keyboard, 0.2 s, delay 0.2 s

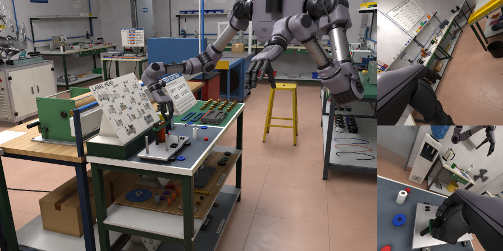R -122 484 1708, 3 100 -3, 66 -4 -75, 26, tips 15 26 124, 22 65 125, 5 70 125, -11 40 66, -27 37 59. L 241 228 1165, -1 98 -21, 84 12 52, 96, tips 15 12 123, 26 -105 124, 5 -106 125, -16 -106 122, -40 -102 103. Base. Camera 1424, -1 30 95, 100 2 0

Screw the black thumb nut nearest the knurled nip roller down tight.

R> d1 e18 x18 index 0 -1 0 middle 0 1 1 little 0 0 -1
